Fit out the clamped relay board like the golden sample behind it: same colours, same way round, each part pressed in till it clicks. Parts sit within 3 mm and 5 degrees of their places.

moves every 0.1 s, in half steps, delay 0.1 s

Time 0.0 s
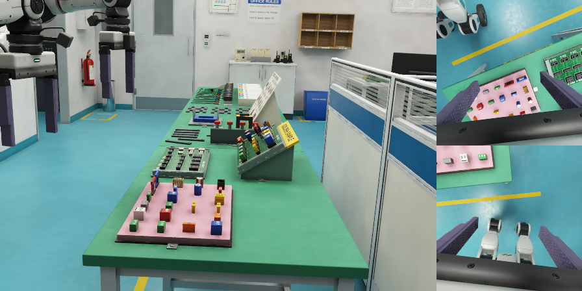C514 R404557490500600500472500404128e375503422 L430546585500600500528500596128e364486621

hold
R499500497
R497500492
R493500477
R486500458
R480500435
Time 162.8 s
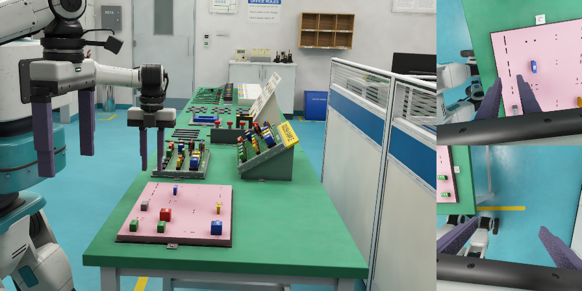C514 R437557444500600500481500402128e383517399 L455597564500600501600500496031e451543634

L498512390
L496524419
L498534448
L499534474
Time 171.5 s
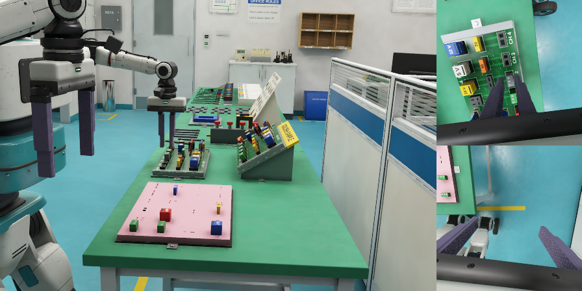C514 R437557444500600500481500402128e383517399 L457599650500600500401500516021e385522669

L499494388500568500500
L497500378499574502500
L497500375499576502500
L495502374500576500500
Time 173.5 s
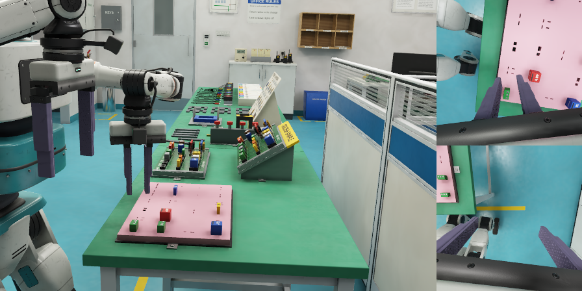C514 R437557444500600500481500402128e383517399 L453598517500600501599500515031e464540588

L500534453498530499500
L501534478497514498500
L501530491
L501520498
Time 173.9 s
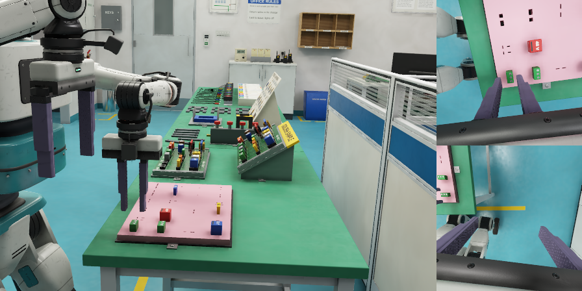C514 R437557444500600500481500402128e383517399 L453605508500600501600500496031e463543582

L500508500
L500502500500500500500
L500502500
hold
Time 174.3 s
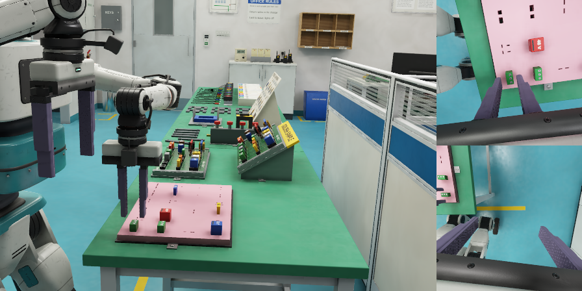C514 R437557444500600500481500402128e383517399 L453607508500600500600500496031e463544582

hold
L500514500500500500493
L502526501
L502530501
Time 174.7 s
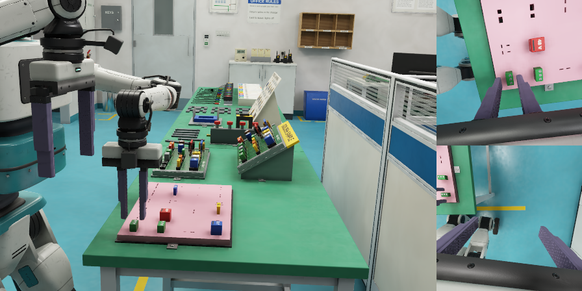C514 R437557444500600500481500402128e383517399 L453610508500600500600500496031e463545583

L500526500
L500516500
hold
hold
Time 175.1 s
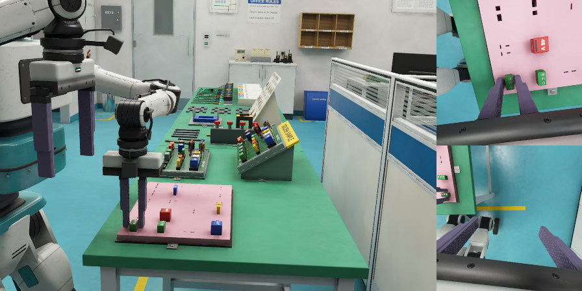C514 R437557444500600500481500402128e383517399 L453613508500600500600500496024e462547583

L500500500500500500475
hold
hold
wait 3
L500488500
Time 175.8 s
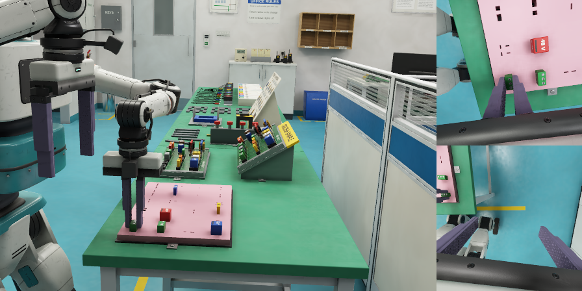C514 R437557444500600500481500402128e383517399 L453613508500600500600500496014e462547583

L500474500
L500458500
L500448504
L499442518
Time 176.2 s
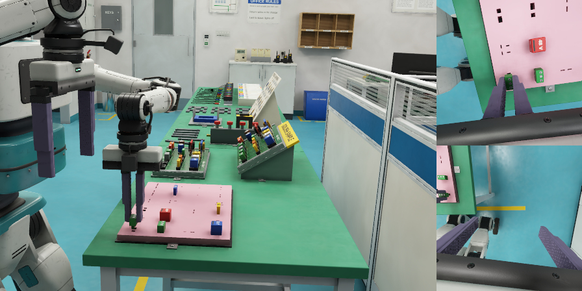C514 R437557444500600500481500402128e383517399 L453606508500600500600500496014e463543583

L501444538
L503456567e506474564
L503470594
L504484616
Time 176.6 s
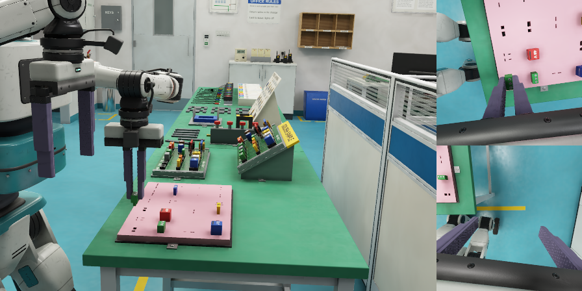C514 R437557444500600500481500402128e383517399 L454596519501600500600499496014e464538596

L504496628
L501502633
L503502634
L504502632
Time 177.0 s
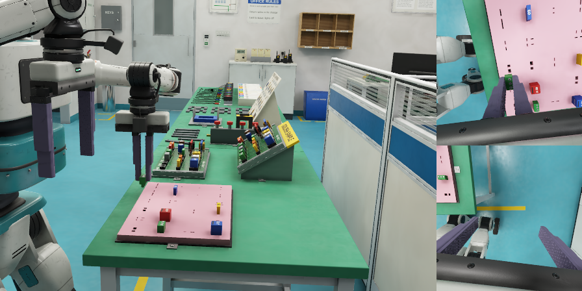C514 R437558444500600500481500402128e383517399 L454594547501600499600499496014e457539625

L504500632
L503500634
L503502634
L502502631
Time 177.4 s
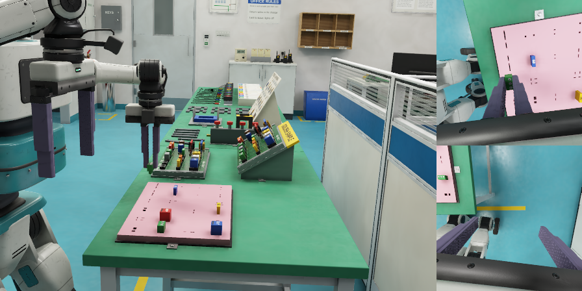C514 R437557444500600500481500402128e383517399 L455594575500600500600500496014e436537651

L503500629
L504500632
L505500633
L504500632
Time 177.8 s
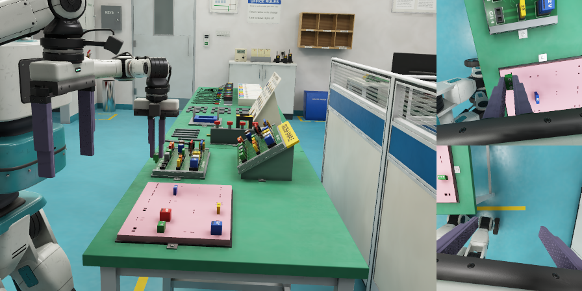C514 R437557444500600500481500402128e383517399 L456595604500600500600500496014e409531666

L503500629e399476522
L503504625e417486511
L503510618
L503522594
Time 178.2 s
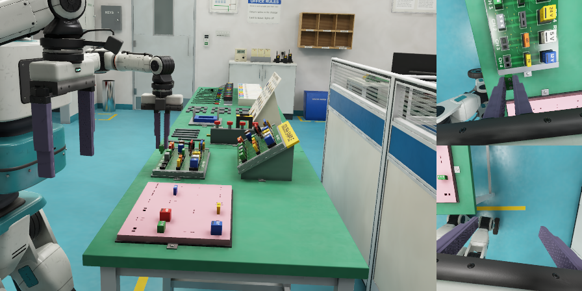C514 R437558444500600500481500402128e383517399 L456595628500600499600500496014e393527669

L501532566
L502536536
L501536514
L501530503
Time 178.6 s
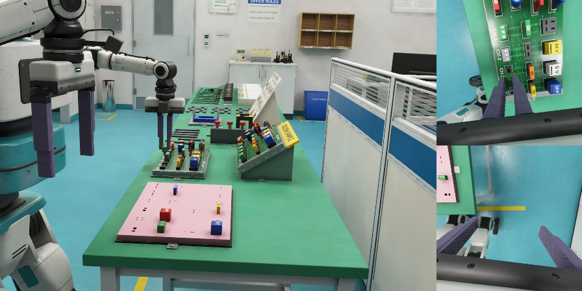C514 R437557444500600500481500402128e383517399 L457602644500600500600500496014e387525669

L500522500
L501512498
L500506500
hold
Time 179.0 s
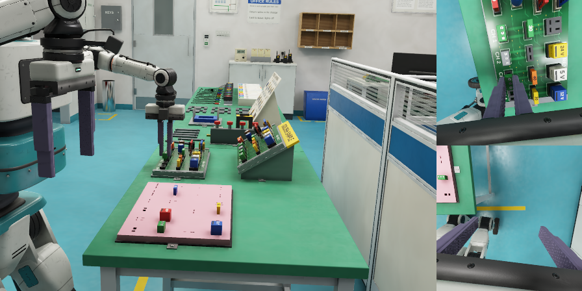C514 R437557444500600500481500402128e383517399 L457606644500600500600500496014e387525669

hold
hold
L500502500
L500506500
L500510500
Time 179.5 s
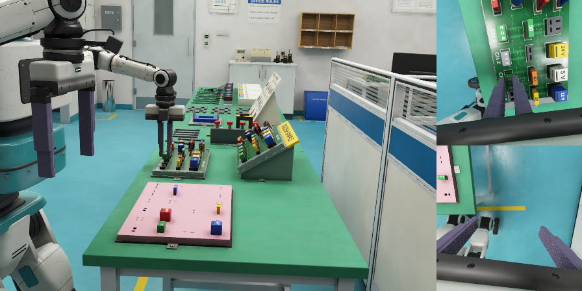C514 R437557444500600500481500402128e383517399 L457607644500600500600500496014e387525669

L500514500
L500520500
L500526500
L500528500
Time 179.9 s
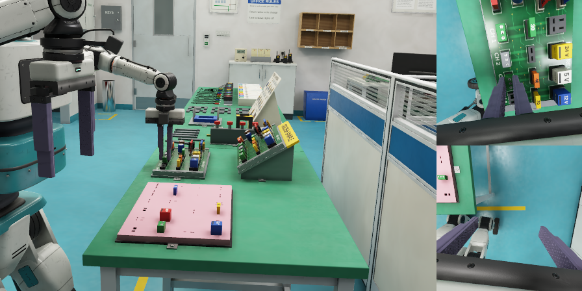C514 R437557444500600500481500402128e383517399 L457610644500600500600500496014e388525669

L500534500
L500536500
hold
L500536500499500502500
hold
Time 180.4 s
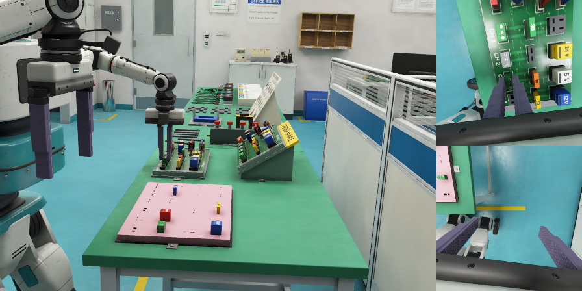C514 R437558443500600500481500402128e383517399 L457610644500600500600500496014e388525669

L500532500
L500518500
L500502500
L500498500
hold
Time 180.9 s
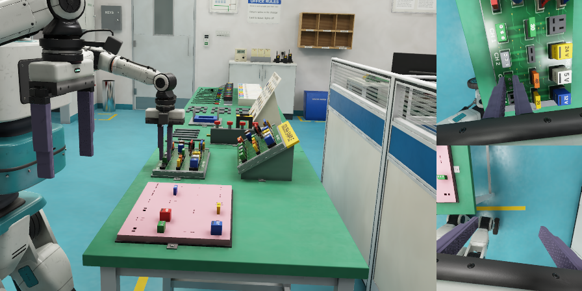C514 R437558444500600500481500402128e383517399 L457610644500600500600500496014e388525669

hold
hold
L500498500500500500510
L500498500500500500507
hold
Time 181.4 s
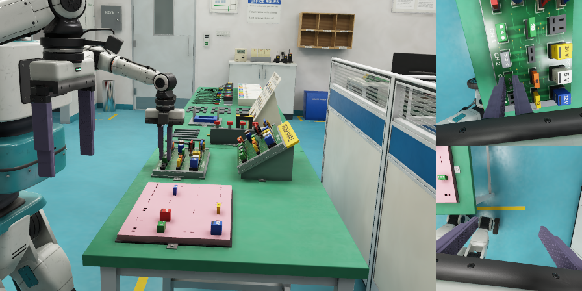C514 R437557444500600500481500402128e383517399 L457610644500600500600500496014e388525669

hold
L498496499
L500490500
L501478498
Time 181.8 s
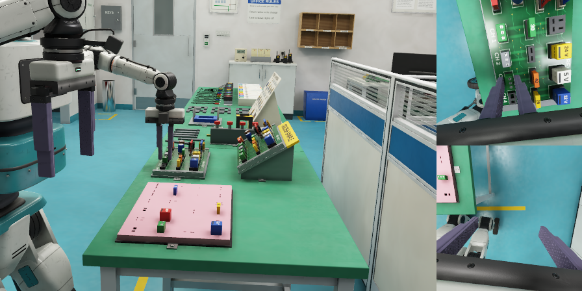C514 R437557444500600500481500402128e383517399 L457608644500600500600500496021e388525669

L501464494
L501456487
L502458462e513514501
L505468436499500502510
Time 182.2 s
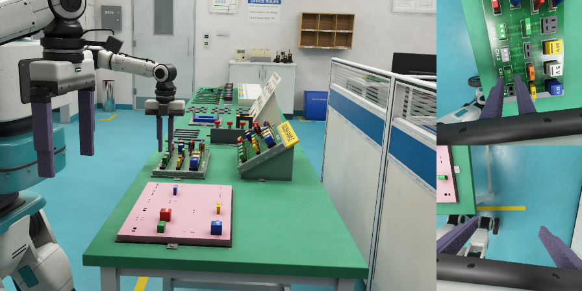C514 R437557444500600500481500402128e383517399 L457600640500600500600500496021e388526669

L511482407
L511494386
L511500374
L512500373
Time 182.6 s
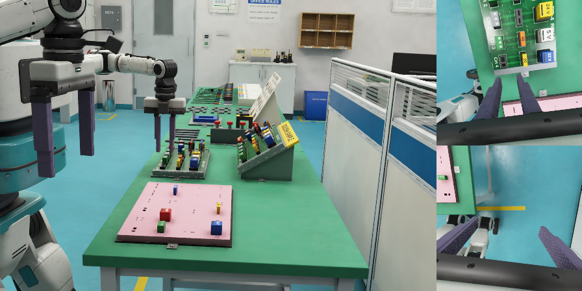C514 R437557444500600500481500402128e383517399 L459597617500600500600500496031e404530667

L513500371
L510502372
L510502372
L513500371e615520419
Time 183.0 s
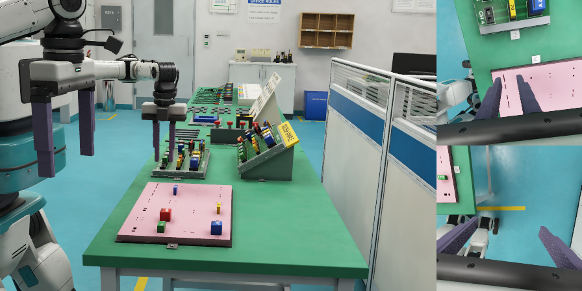C514 R437557444500600500481500402128e383517399 L461597592500600500600500496031e423534660

L513500371e607512408
L513500371
L511500370
L511500370
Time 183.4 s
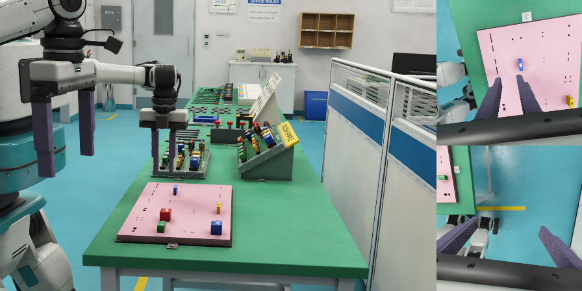C514 R437557444500600500481500402128e383517399 L465597561499600501600501496031e452539634

L511500370
L512500373
L512500373e536494380
L512500373
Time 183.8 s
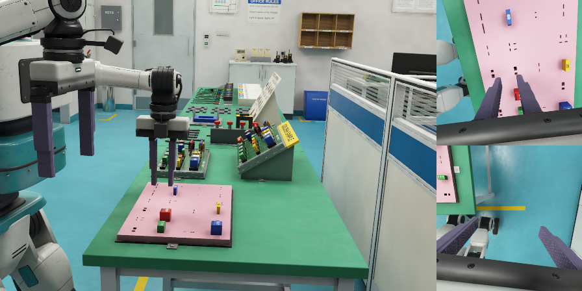C514 R437558444500600500481500402128e383517399 L467597533499600501600501496031e463540607

L512504382
L511512395
L509524422
L506534450
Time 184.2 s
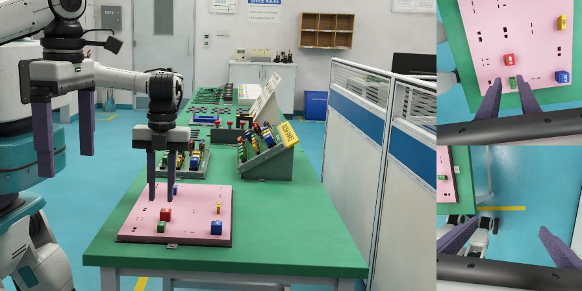C514 R437557444500600500481500402128e383517399 L469600511499600501600501496031e464540585

L504534477
L502530492
L501520498
L502510501
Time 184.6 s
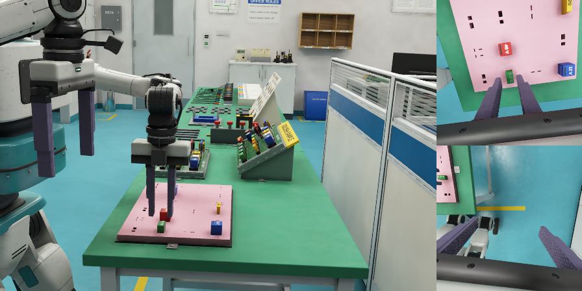C514 R437557444500600500481500402128e383517399 L469606507499600500600501496031e463543582

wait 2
L500500500
hold
L500502500500500500493
L500514500
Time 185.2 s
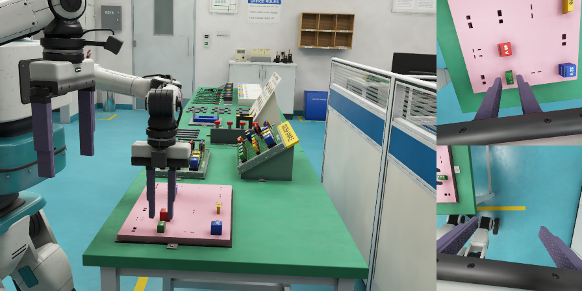C514 R437557444500600500481500402128e383517399 L470607508500600500600500496031e463544582

L500526500
L500530500
L500526500
L500516500
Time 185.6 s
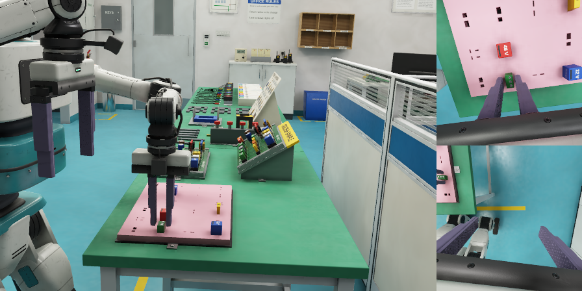C514 R437557444500600500481500402128e383517399 L470612508500600500600500496024e463546582

hold
hold
L500500500500500500475
hold
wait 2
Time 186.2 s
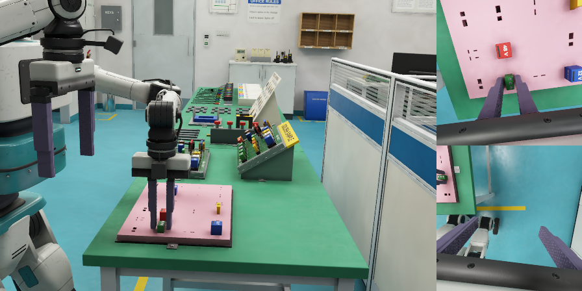C514 R437557444500600500481500402128e383517399 L470613508500600500600500496024e463547582

hold
hold
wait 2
L500488500
L500474500
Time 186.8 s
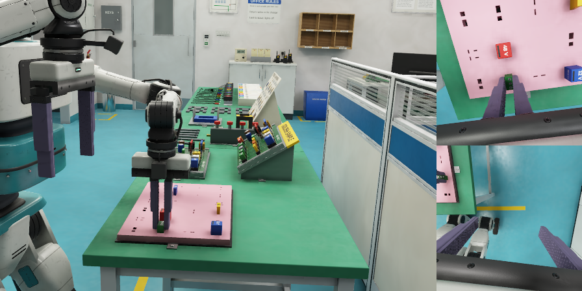C514 R437557444500600500481500402128e383517399 L470613508500600500600500496014e463547582

L500458500e504474500
L500448504e506464501
L498442520e506470517
L497444537e507474536
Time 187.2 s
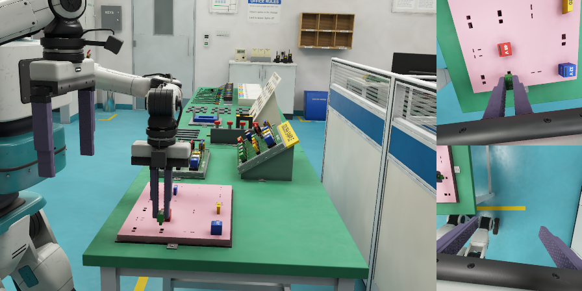C514 R437557444500600500481500402128e383517399 L469603508500600500600500496014e464540584

L495456569
L491470599
L487484620
L486496631
